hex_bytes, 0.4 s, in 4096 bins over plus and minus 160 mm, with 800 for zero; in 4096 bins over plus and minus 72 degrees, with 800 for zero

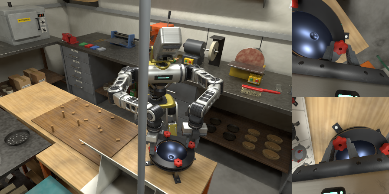R 54 722 739, 1 100 0, 24 0 97, 33. L 244 723 773, 0 100 0, 100 0 -1, 33. Base. Camera 823, 1 51 86, 100 -3 0

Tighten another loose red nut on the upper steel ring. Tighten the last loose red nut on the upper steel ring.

8028098027FA8069829577FF7FC80280180097B957800800800
